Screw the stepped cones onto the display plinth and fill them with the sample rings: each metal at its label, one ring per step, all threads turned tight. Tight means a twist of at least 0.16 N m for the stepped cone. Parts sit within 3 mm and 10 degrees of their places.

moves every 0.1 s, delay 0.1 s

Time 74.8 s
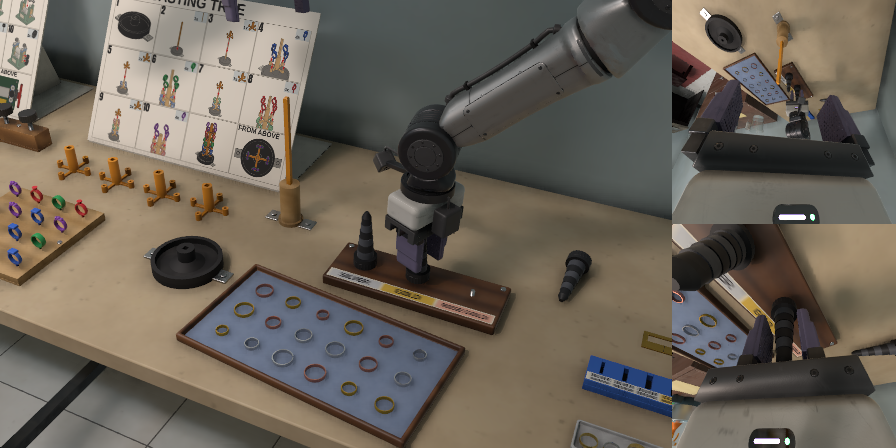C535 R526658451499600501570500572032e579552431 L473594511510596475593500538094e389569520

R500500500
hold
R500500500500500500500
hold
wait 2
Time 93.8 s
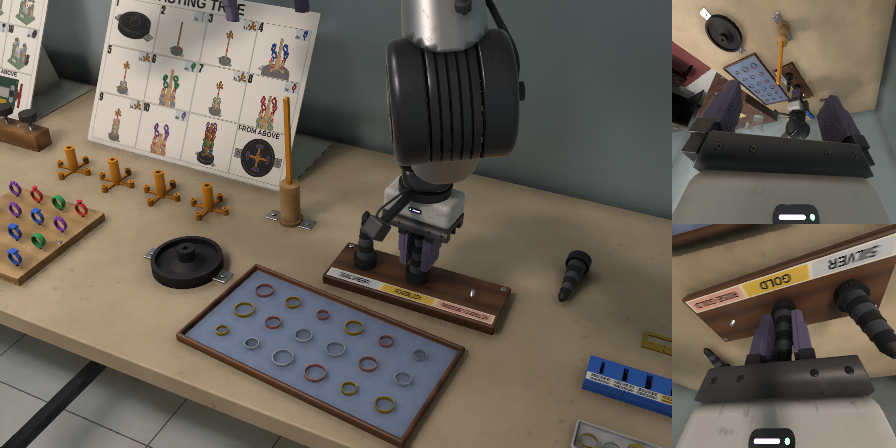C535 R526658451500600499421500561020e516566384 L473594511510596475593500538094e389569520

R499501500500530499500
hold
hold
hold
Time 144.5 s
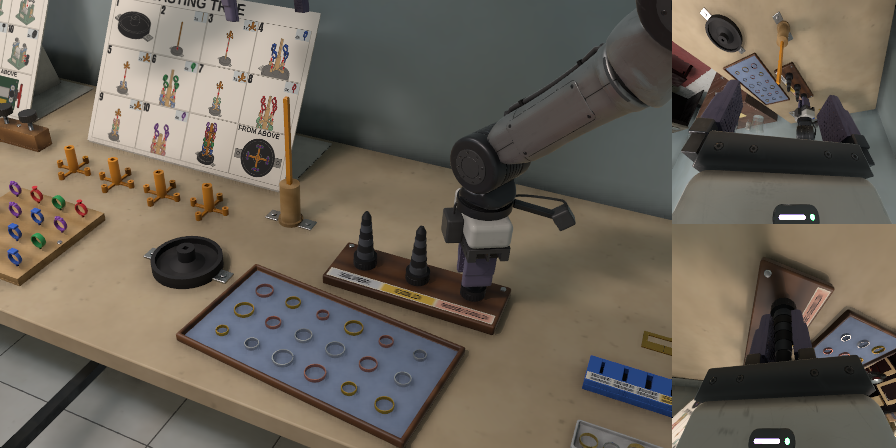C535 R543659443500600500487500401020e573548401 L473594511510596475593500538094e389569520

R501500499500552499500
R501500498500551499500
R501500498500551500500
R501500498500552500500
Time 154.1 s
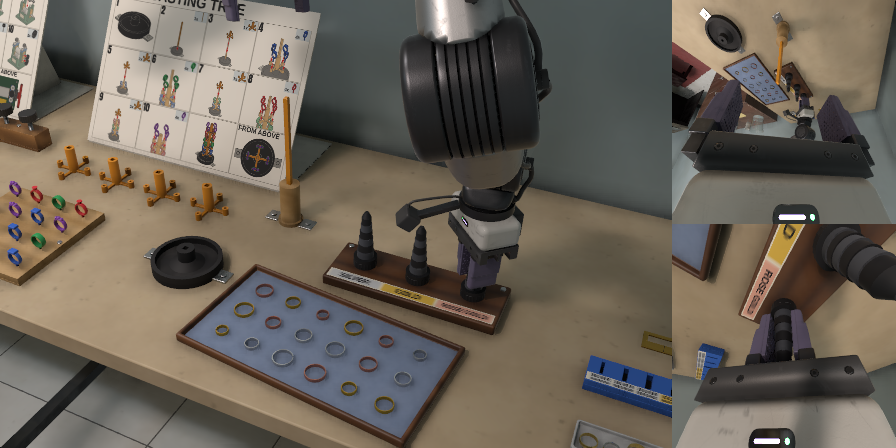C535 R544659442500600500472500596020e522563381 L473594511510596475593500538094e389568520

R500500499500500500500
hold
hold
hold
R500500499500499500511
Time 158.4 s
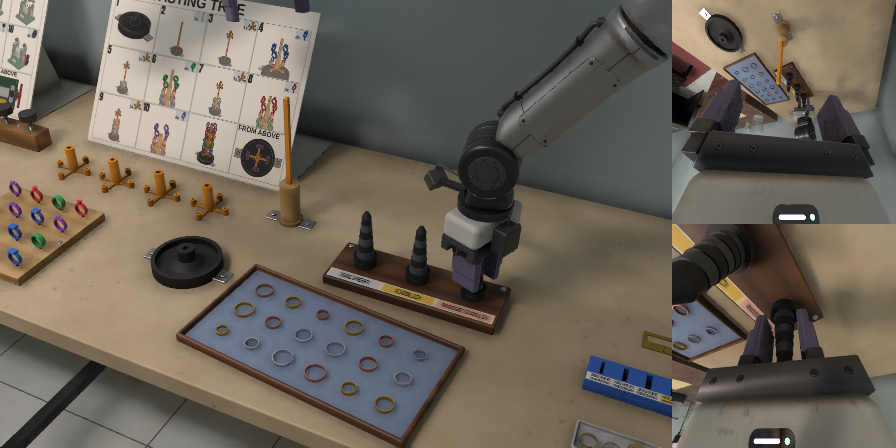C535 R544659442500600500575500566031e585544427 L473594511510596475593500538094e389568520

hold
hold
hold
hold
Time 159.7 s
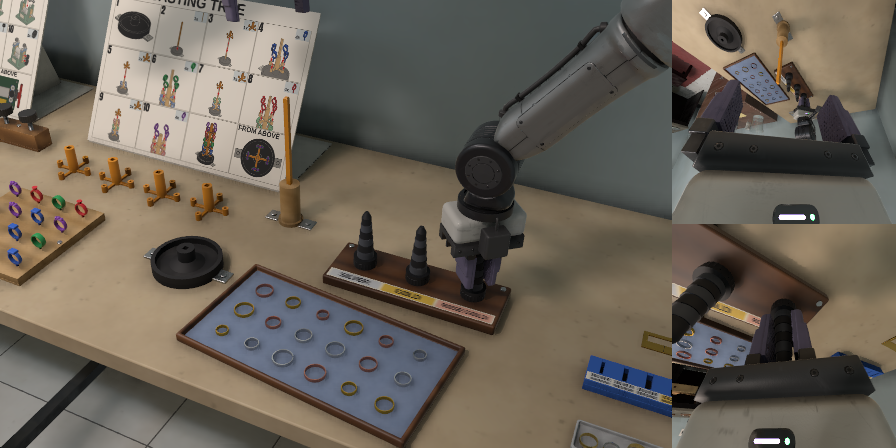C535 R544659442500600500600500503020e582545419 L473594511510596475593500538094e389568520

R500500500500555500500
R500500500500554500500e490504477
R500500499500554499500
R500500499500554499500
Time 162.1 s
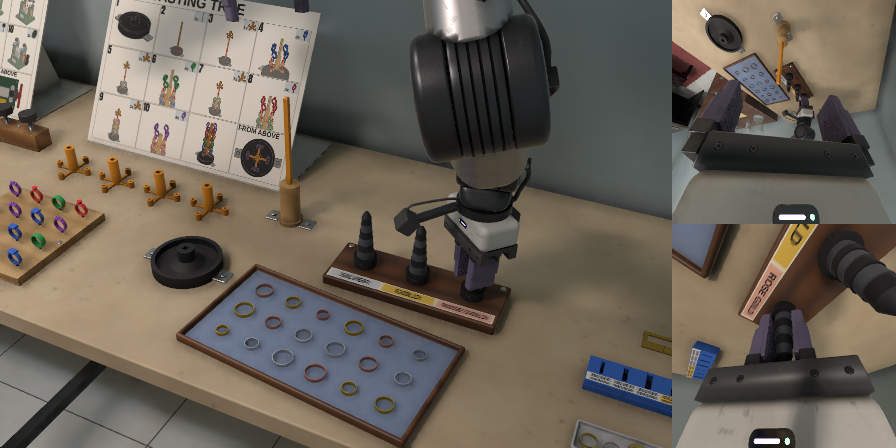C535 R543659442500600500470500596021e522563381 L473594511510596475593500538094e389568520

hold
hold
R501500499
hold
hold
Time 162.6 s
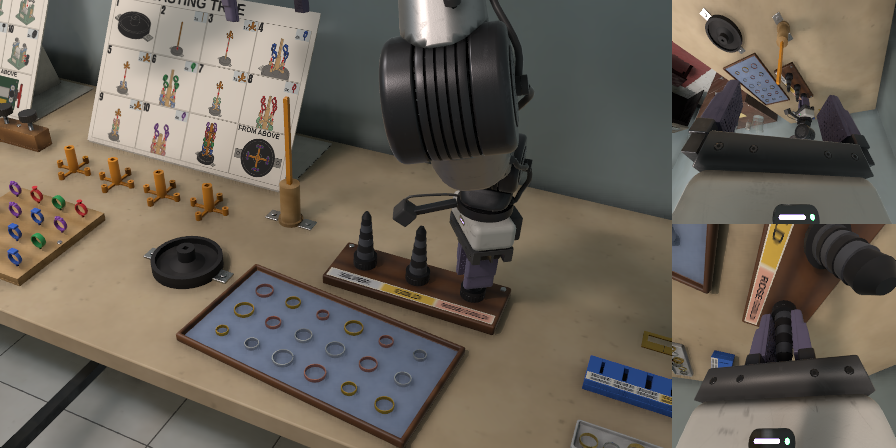C535 R544659442500600500484500599020e519564382 L473594511510596475593500538094e389568520

hold
R501500500500500500516
hold
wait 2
R499500501
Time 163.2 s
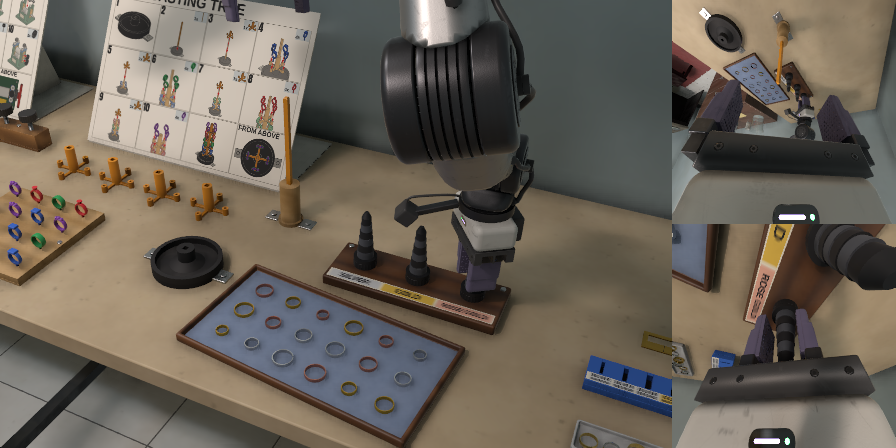C535 R544659442500600500484500599034e519564382 L473594511510596475593500538094e389568520

hold
hold
hold
R499490500500493500500
R500478500500484499500
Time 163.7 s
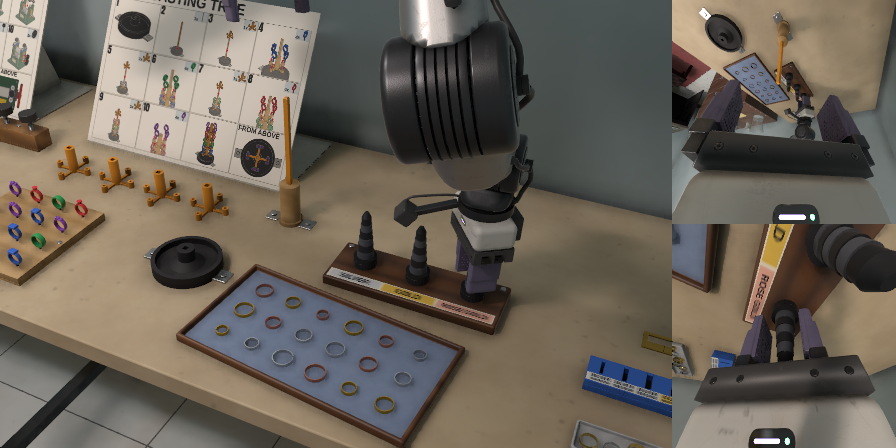C535 R544659442500600500483500599036e520563381 L473594511510596475593500538094e389568520

R500465499500474499500
R498458499500466501500
R490471495498461503500
R483490492495459503500
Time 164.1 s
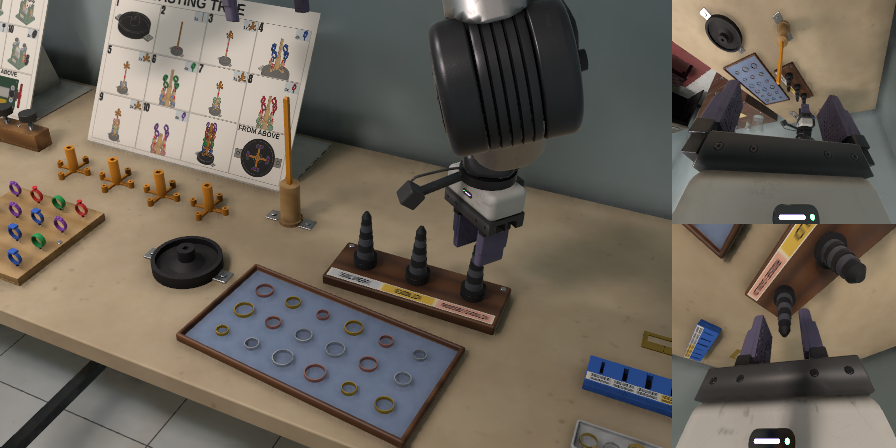C535 R543645442500600500450500586036e529556374 L473594511510596475593500538094e389568520

R478501490493458503500
R478503490493457504500
R478503489493457504500
R478504489493457503500
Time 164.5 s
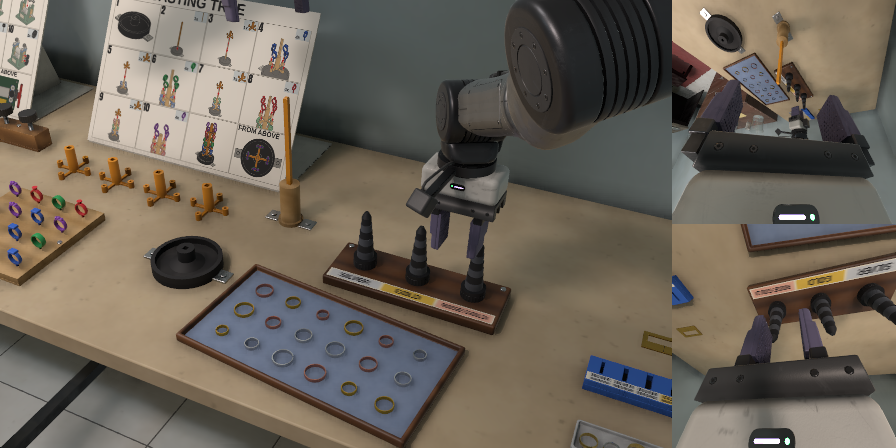C535 R533644437499599489405502531036e546551377 L473594511510596475593500538094e389568520

R478504489493458501500
R480504489493458499500
R480504489493458497500
R480504490493458497500
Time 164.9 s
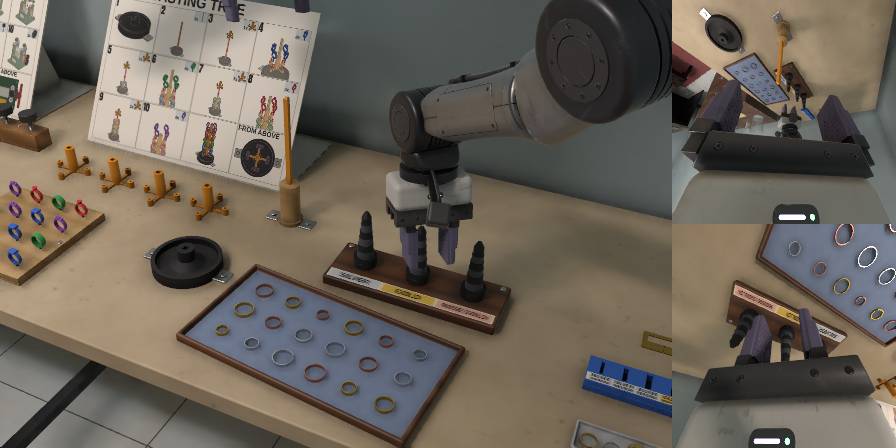C535 R524645433509598480406502467036e550554383 L473594511510596475593500538094e389568520

R479505491493458497500
R479506491494457495500
R477508491496457494500
R475509491498458494500
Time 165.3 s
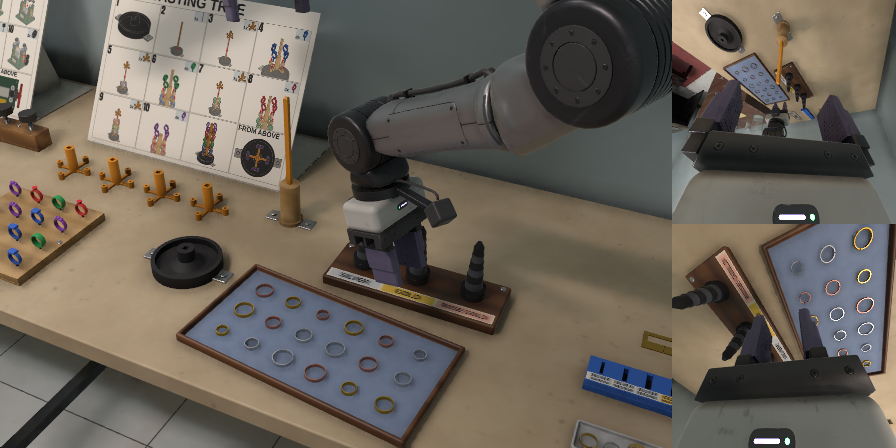C535 R516647429526595482439501421036e549558387 L473594511510596475593500538094e389568520

R474510491499458493500
R474511491499458493500
R473511492499458493500
R472511492501458493500
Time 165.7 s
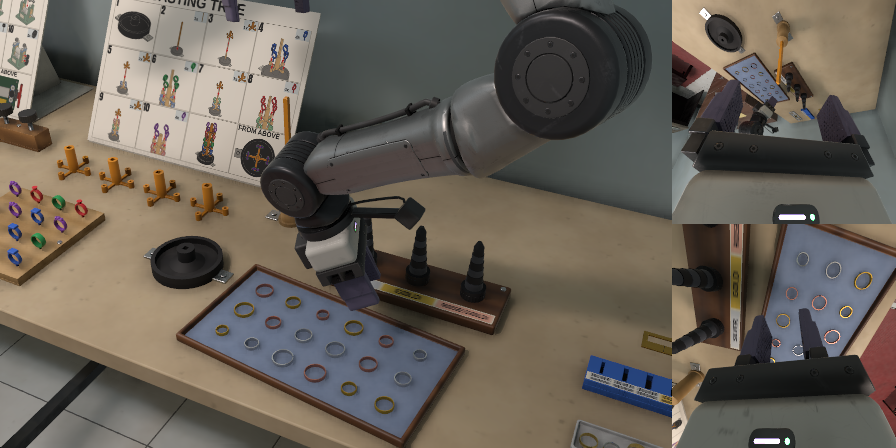C535 R505652425542591501499502400036e544563391 L473594511510596475593500538094e389568520

R472511492503458494500
R471511492504458494500
R471511493505458494500e489510512
R471511493505459495500e490509513
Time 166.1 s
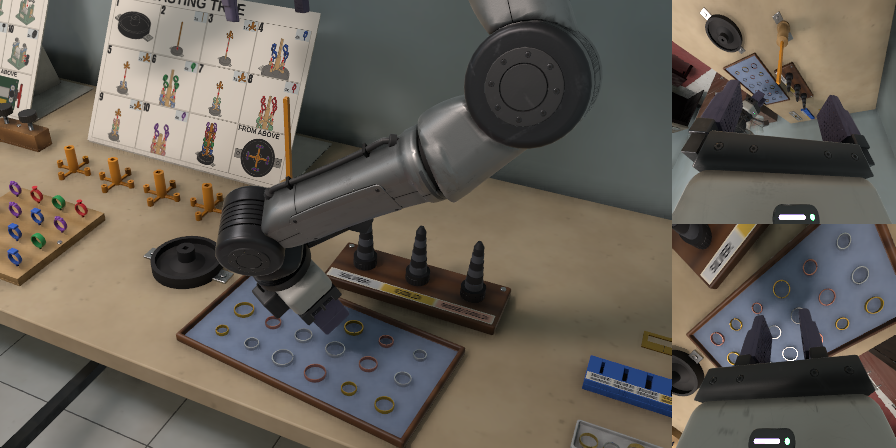C535 R492657422540586532560502420036e537567395 L473594511510596475593500538094e389568520

R477508494504467496500
R483506494502477498500
R491503497501488499500
hold
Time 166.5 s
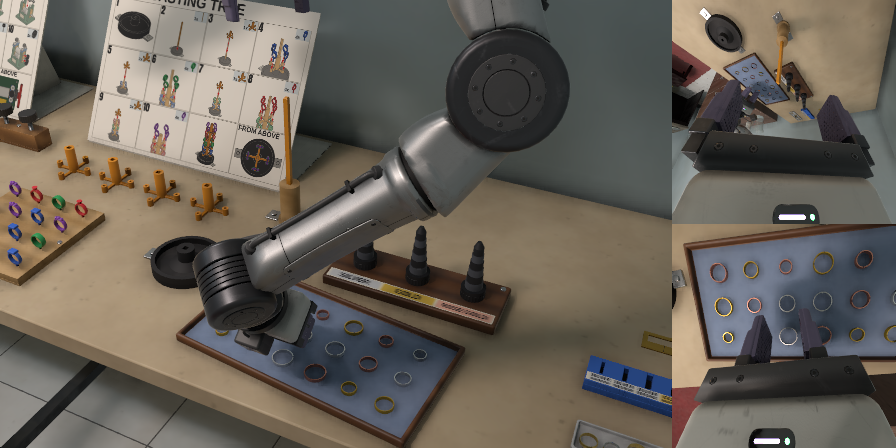C535 R482660419524581554591500459036e534570399 L473594511510596475593500538094e389568520

R500500500
hold
hold
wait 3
R500506499
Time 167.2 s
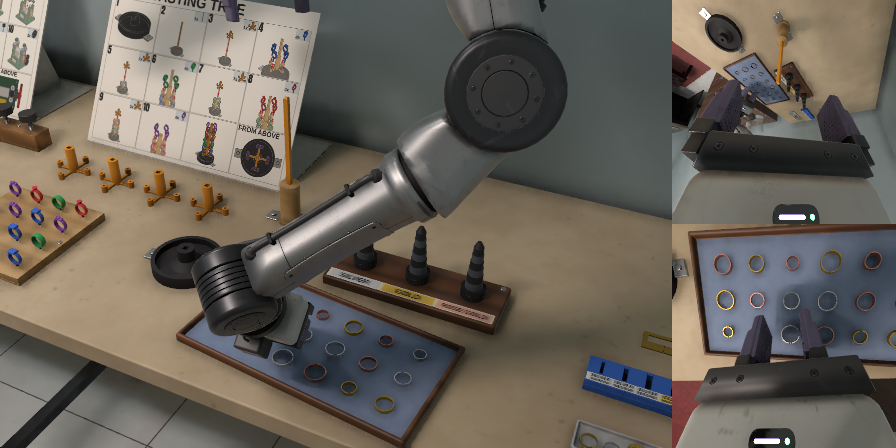C535 R481661419522581555593500462036e533571399 L473594511510596475593500538094e389568520

R501511498
R500513498
R501513499
R501508499
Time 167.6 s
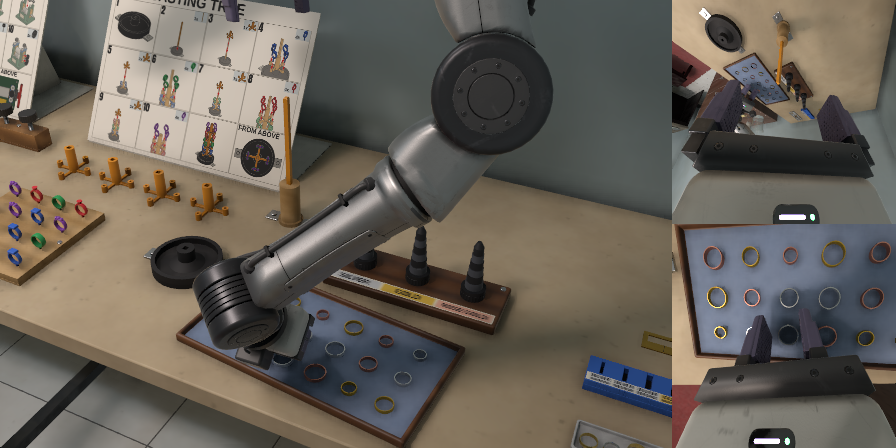C535 R481665419522581555593500462036e531572400 L473594511510596475593500538094e389568520

hold
hold
R499500500499500500488
hold
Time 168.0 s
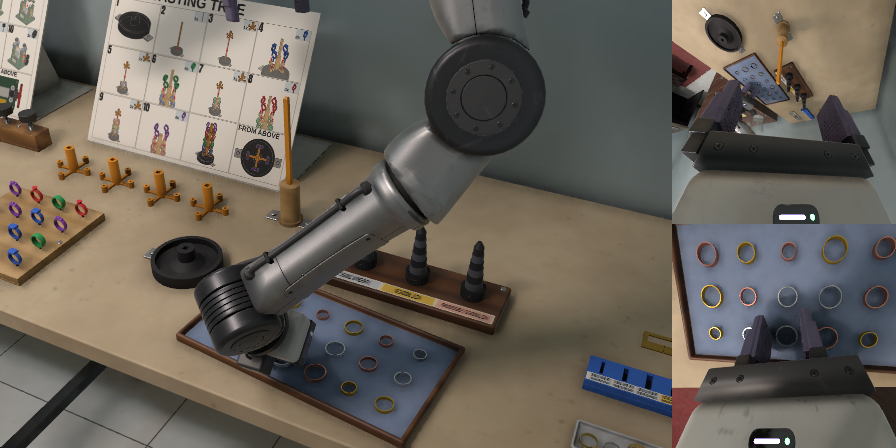C535 R482667418522581555593500462036e529572400 L473594511510596475593500538094e389568520

R500500500
hold
hold
hold
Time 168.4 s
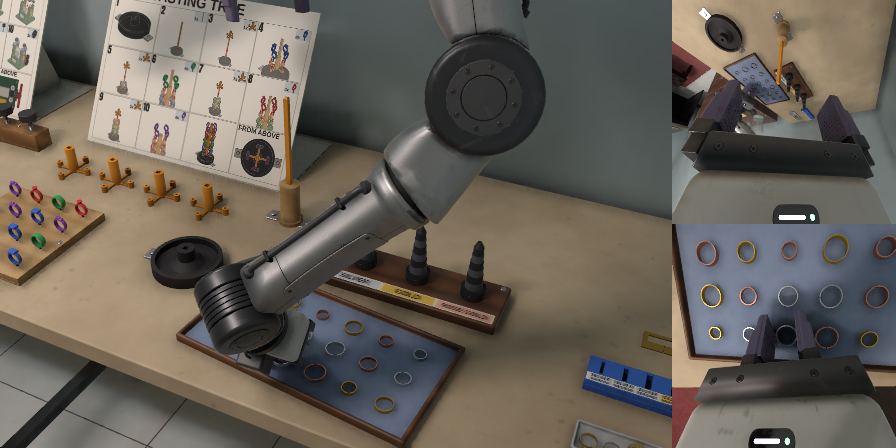C535 R482667418522581554593500462027e529572400 L473594511510596475593500538094e389568520

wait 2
R502492503
R505483508
R511478518
R517475528
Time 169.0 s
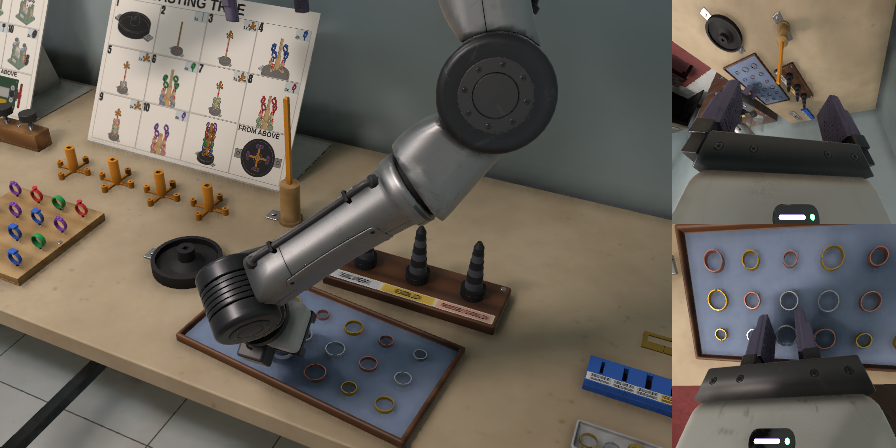C535 R483662421522581554593500462027e536570400 L473594511510596475593500538094e389568520

R521475535e534492511
R522476537e532492513
R521476537e530491513
R521477536
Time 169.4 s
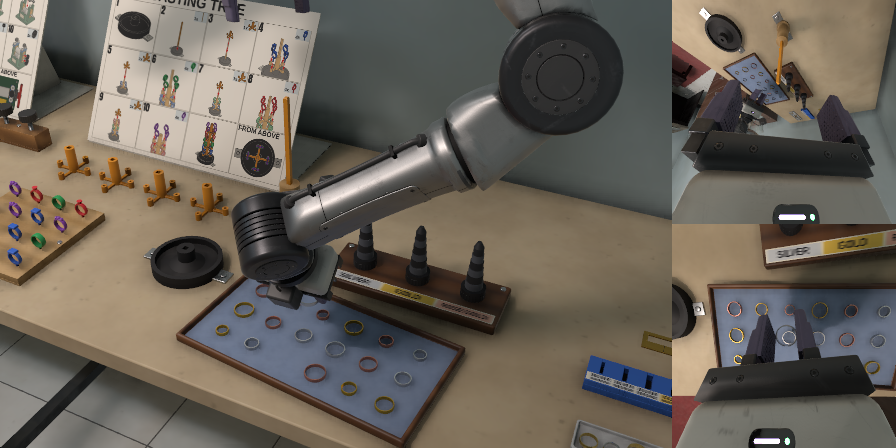C535 R492651436522581554593500462027e550566404 L473594511510596475593500538094e389568520

R522478536
R522480537
R523484539
R522490539
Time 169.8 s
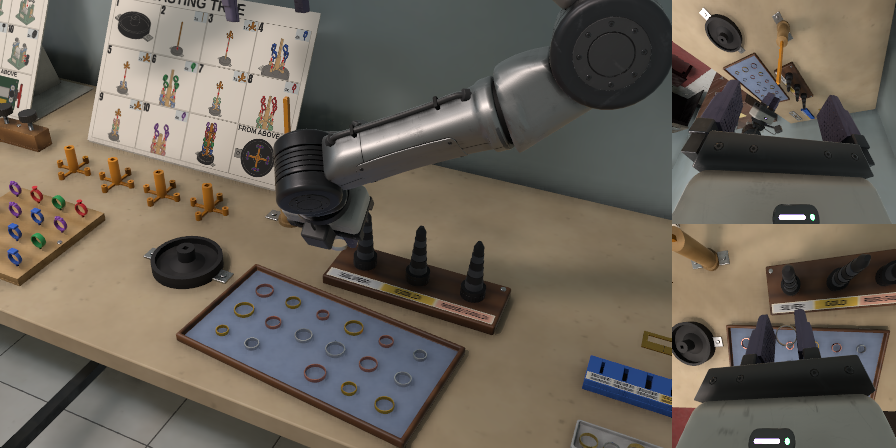C535 R501642449522581554593500462027e559563408 L473594511510596475593500538094e389568520

R518495531
R513498521
R506500510
R502500503
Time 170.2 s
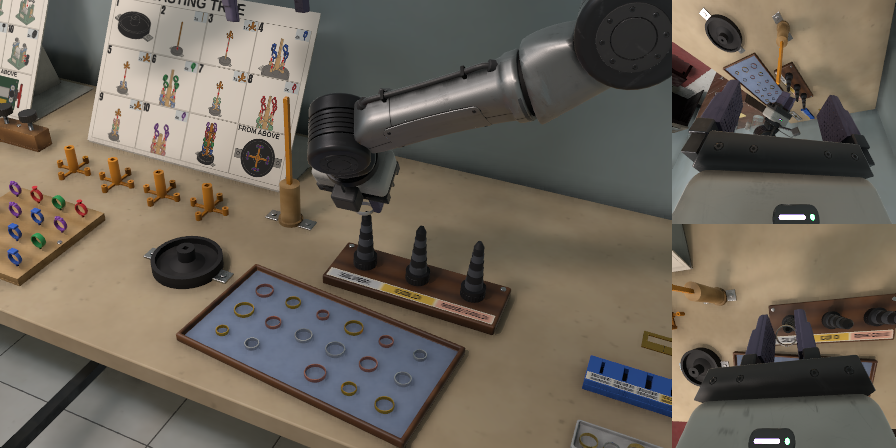C535 R509639463522581554593500462027e565560414 L473594511510596475593500538094e389568520

hold
hold
hold
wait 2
R500509501499500501500
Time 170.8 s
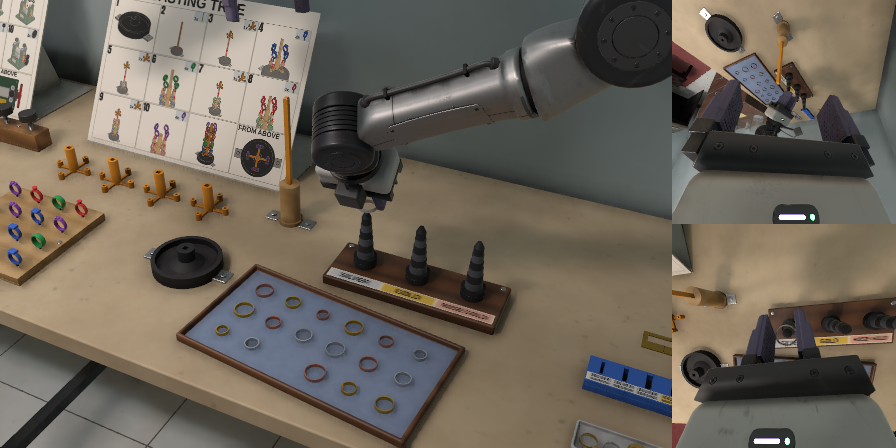C535 R509639463522581554593500462027e565560414 L473594511510596475593500538094e389568520

R500520501497500502500
R500528501495500502500e494507511
R500531500493500502500
R500528501494500502500
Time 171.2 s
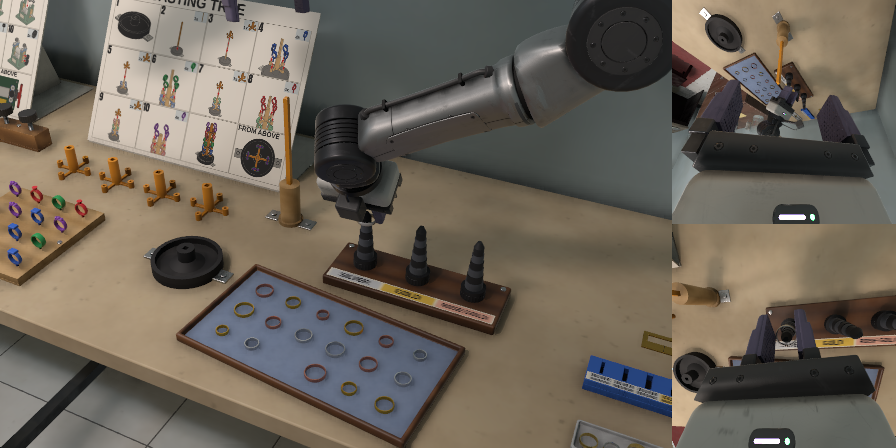C535 R509649464520584550593500462027e562563418 L473594511510596475593500538094e389568520

R501522500496500502500
R501515500497500501500
R500508500
R500504500501500500500
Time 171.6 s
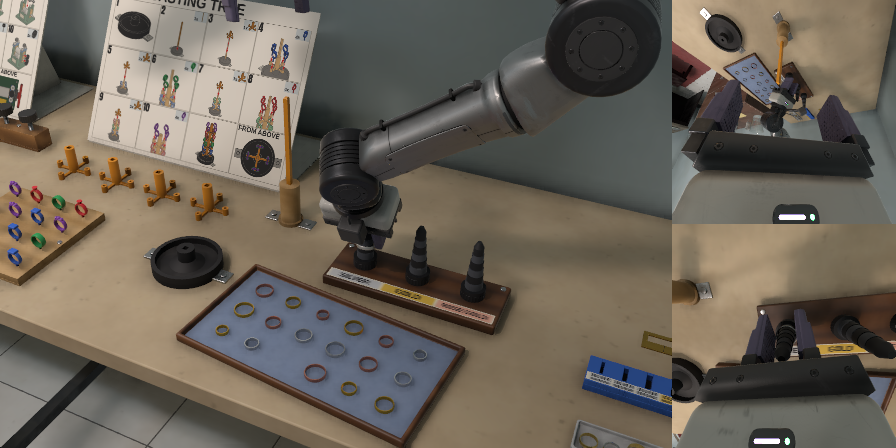C535 R509657464518588545593500462027e560565420 L473594511510596475593500538094e389568520

R499502498503500499500
R499501498509500497500
R499502499513500495490
R500503499510500496490
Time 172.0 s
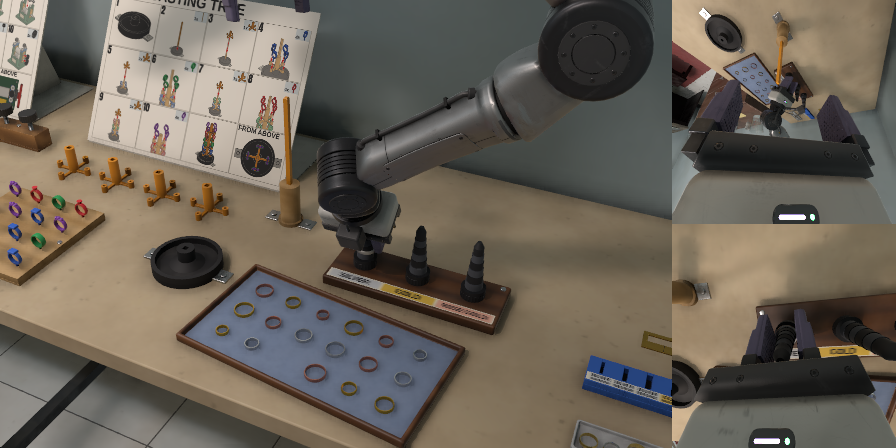C535 R509658464520584550593500462027e558566418 L473594511510596475593500538094e389568520

R500504500505500498490
R500503500
hold
hold
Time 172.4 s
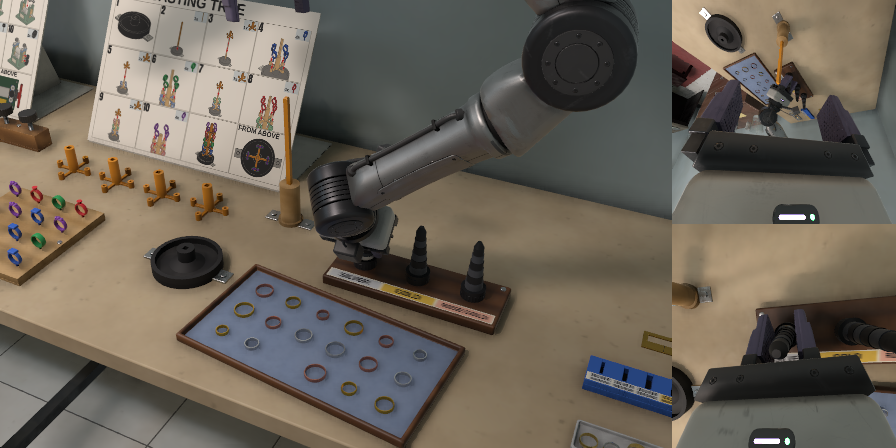C535 R509660463524578558593500462026e555568417 L473594511510596475593500538094e389568520

hold
hold
R500500500500500500510
hold
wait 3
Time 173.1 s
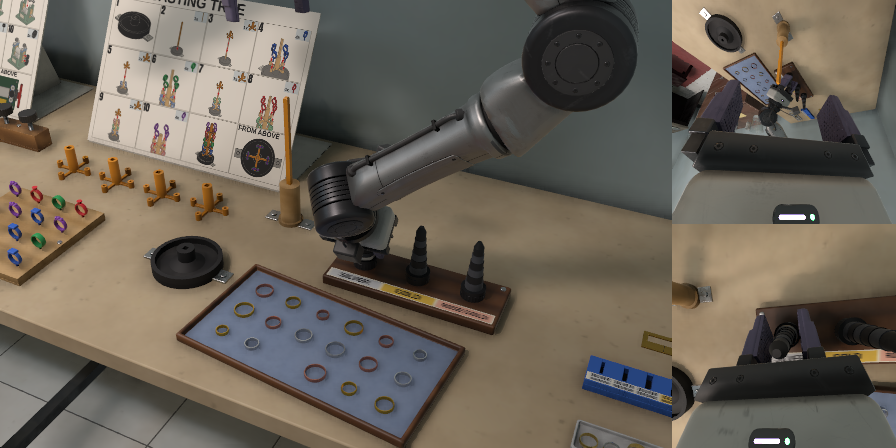C535 R509660463524578558593500462036e555568417 L473594511510596475593500538094e389568520

hold
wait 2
R497499491
R493498480
R488498466
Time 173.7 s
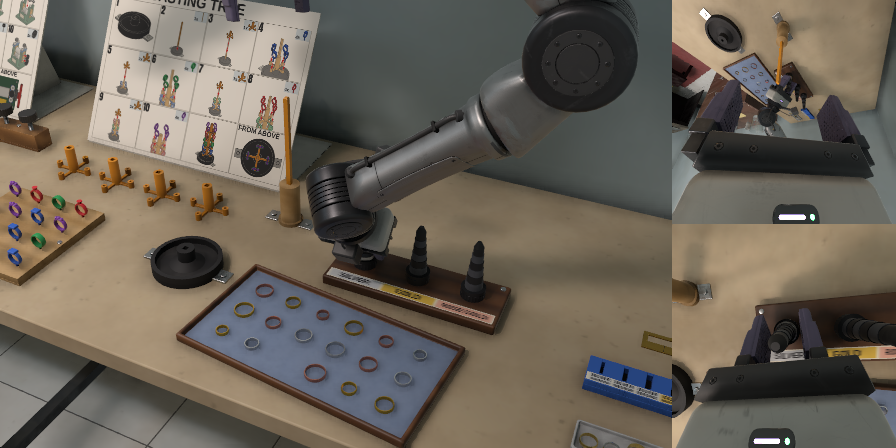C535 R508659461524578558593500462036e554568416 L473594511510596475593500538094e389568520

R485497458500500500497
R486499453499500500500
R489502451498500501500e492498482
R491504451497500501500
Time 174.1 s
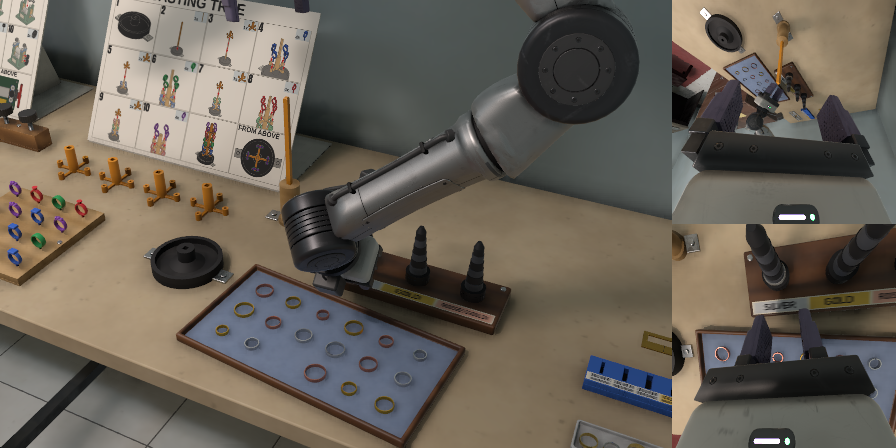C535 R502659442523578557593500462033e551567407 L473594511510596475593500538094e389568520

R491504453497500501500
R492503462
R495502474499500500500
R498501488499500500500
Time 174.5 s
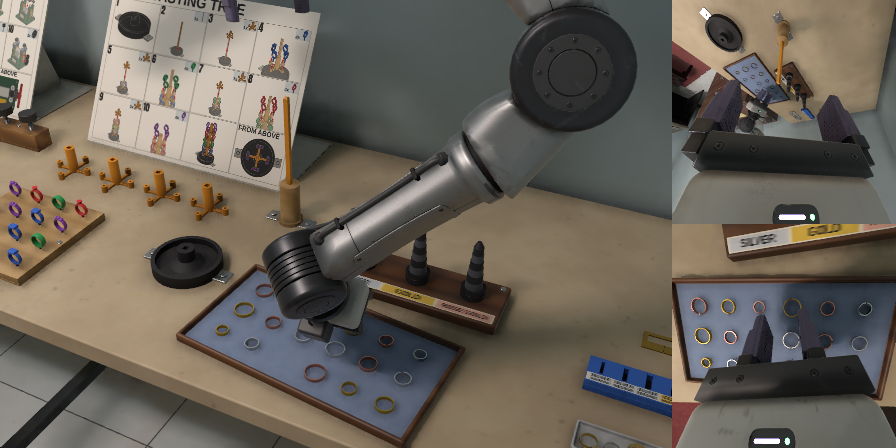C535 R498660424522581555593500462033e547566400 L473594511510596475593500538094e389568520

hold
R500500500
hold
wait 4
R500506500
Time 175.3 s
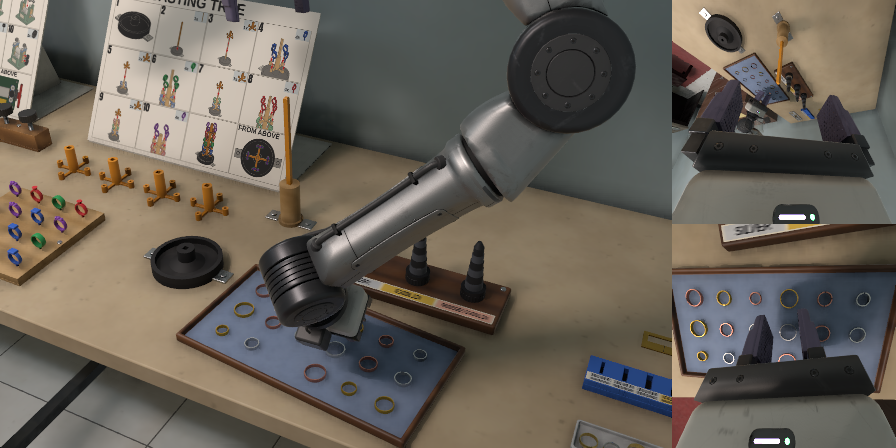C535 R498660422522581554593500462033e546566399 L473594511510596475593500538094e389568520

R500512500
R499515500
R500514499
R500508500
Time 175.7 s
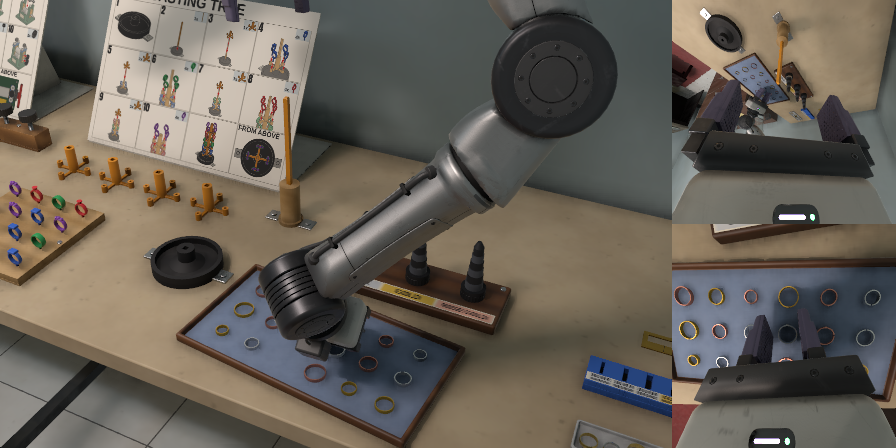C535 R498665422522581555593500462033e544567400 L473594511510596475593500538094e389568520

hold
R500500500500500500489
hold
hold
hold
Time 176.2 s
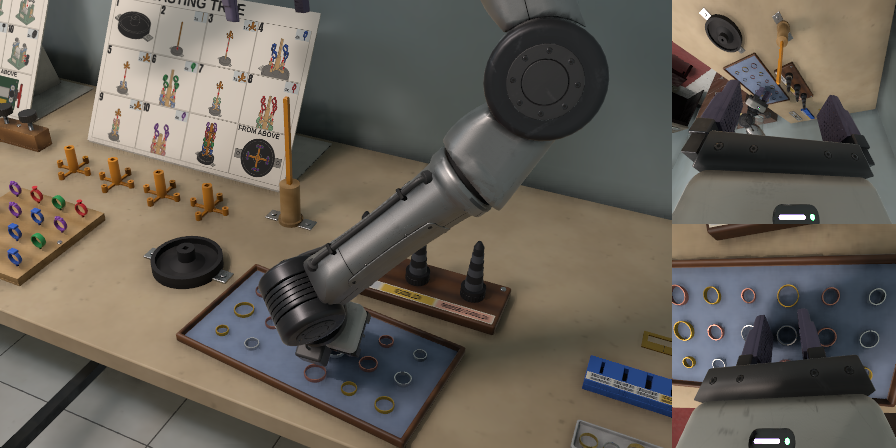C535 R498667422522581555593500462032e542568400 L473594511510596475593500538094e389568520

hold
hold
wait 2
R501491503
R502482508
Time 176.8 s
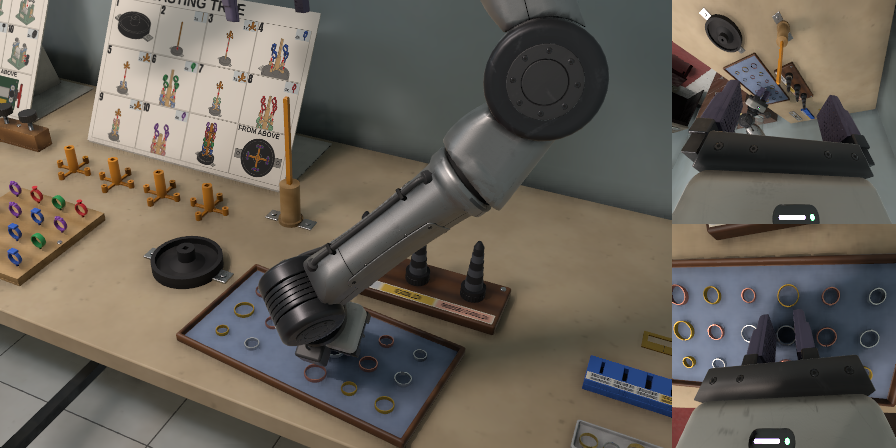C535 R498667422522581555593500462025e542568400 L473594511510596475593500538094e389568520

R506474519
R508470531e528490509
R510469537
R510470539
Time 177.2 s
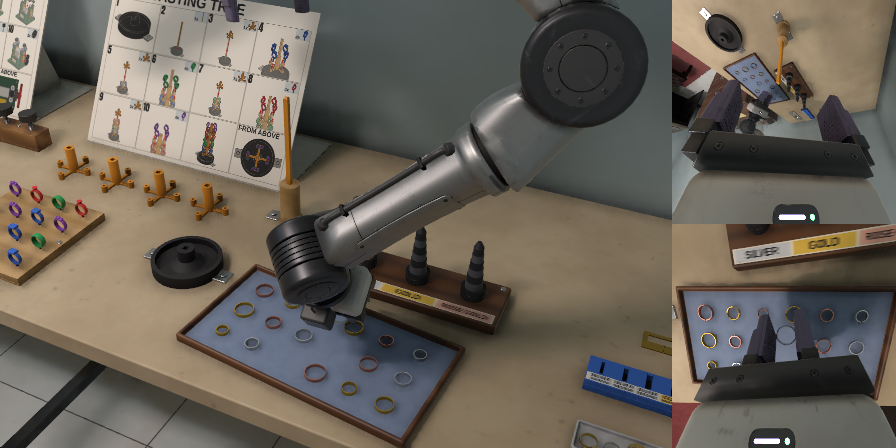C535 R500656430522581554593500462025e551564401 L473594511510596475593500538094e389568520

R510471539
R510473541
R511479544
R511486544
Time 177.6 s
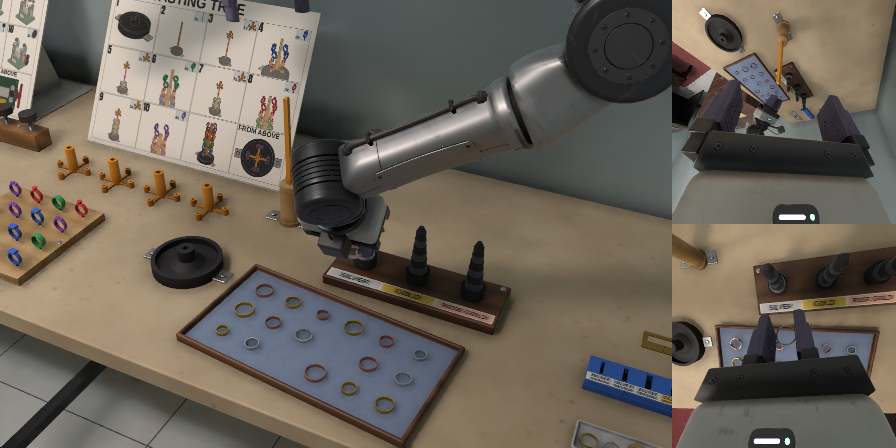C535 R505642449522581554593500462025e562560408 L473594511510596475593500538094e389568520

R509492536
R506497525
R503500512
hold
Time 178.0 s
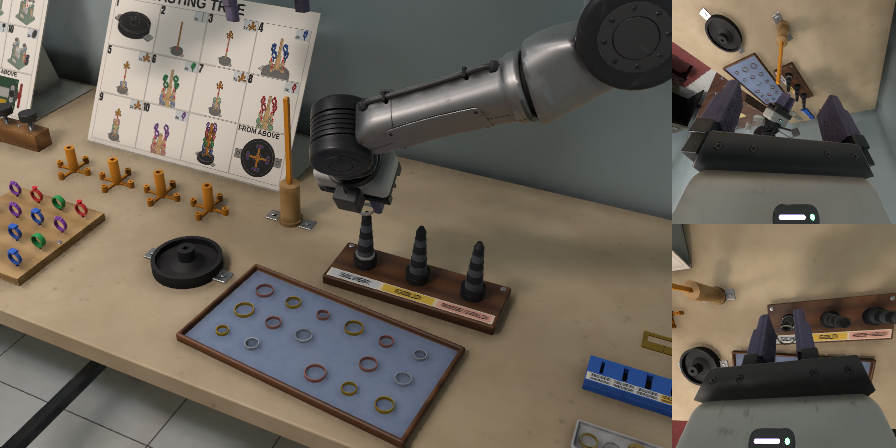C535 R509639462522581554593500462025e565560412 L473594511510596475593500538094e389568520

hold
hold
R500500500
hold
hold
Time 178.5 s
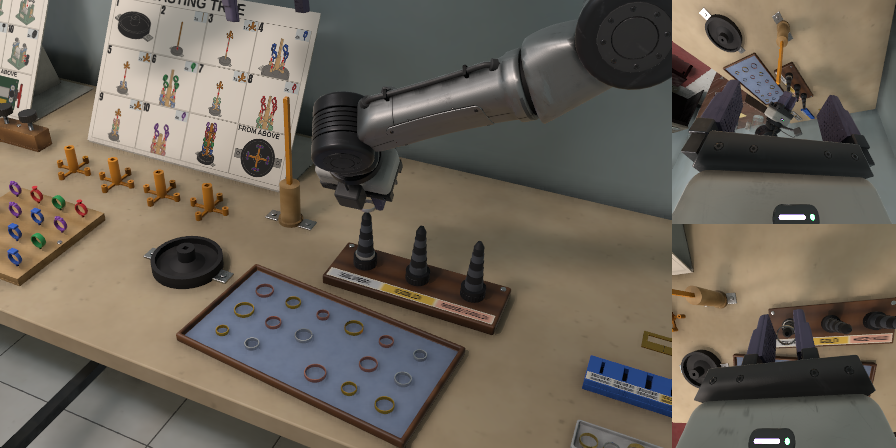C535 R509639463522581555593500463025e565560413 L473594511510596475593500538094e389568520

R500508500498500501500e500502506
R500516501496500502500
R500523502495500502500
R500527501494500502500
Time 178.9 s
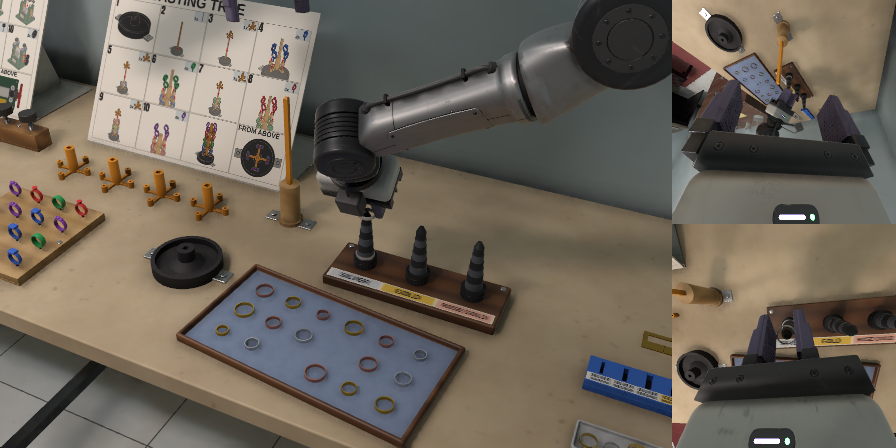C535 R509644463520583552593501463025e564561415 L473594511510596475593500538094e389568520

R500525500494500502500
R500519501495500502500
R501512500497500501500
R501507500
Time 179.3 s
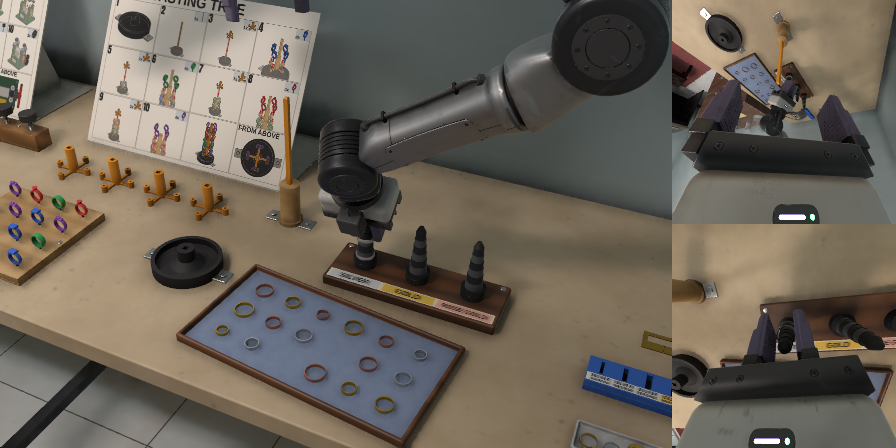C535 R509654464518588545593500463025e561564418 L473594511510596475593500538094e389568520

R500503499
R499501498503500499500
R499501498509500497500
R499502499514500495490
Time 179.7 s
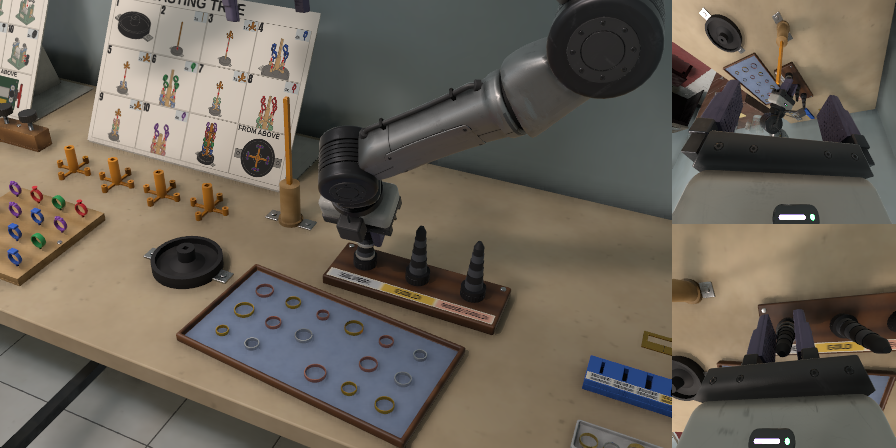C535 R509655463519586548593500462025e560565418 L473594511510596475593500538094e389568520

R499504499511500496490
R499505500505500498490
R500503500
hold
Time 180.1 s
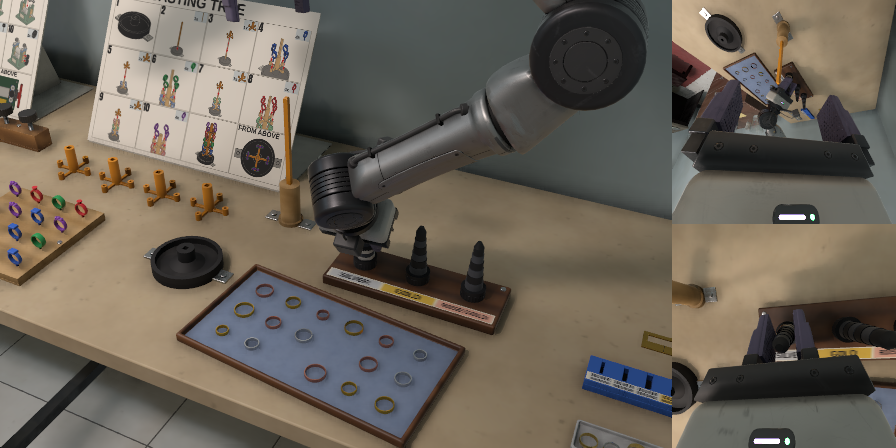C535 R509657463523578558593500463024e556567415 L473594511510596475593500538094e389568520

hold
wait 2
R500500500500500500510
hold
R500500500
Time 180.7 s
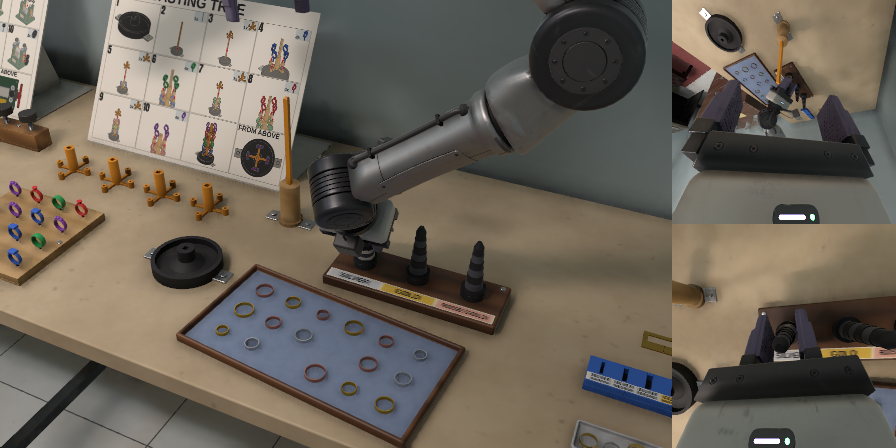C535 R509657463523578558593500462034e556567415 L473594511510596475593500538094e389568520

hold
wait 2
R497499492
R493498482
R487498468
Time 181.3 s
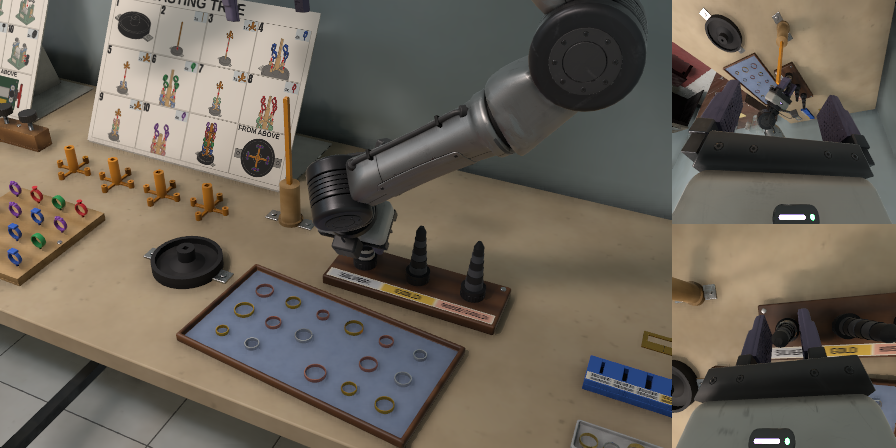C535 R507656459523578558593500463034e555567413 L473594511510596475593500538094e389568520

R483498460500500500497
R477502458499500500500e485503484
R474506460498500501500e480506487
R472508462498500501500e477506487
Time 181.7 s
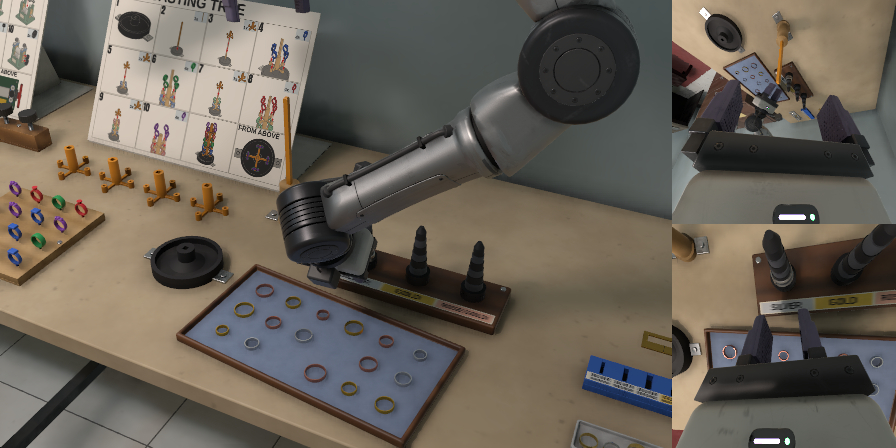C535 R498657442523579557593500463031e549568406 L473594511510596475593500538094e389568520

R473508462497500501500
R479507470
R485505481
R493503491499500500500
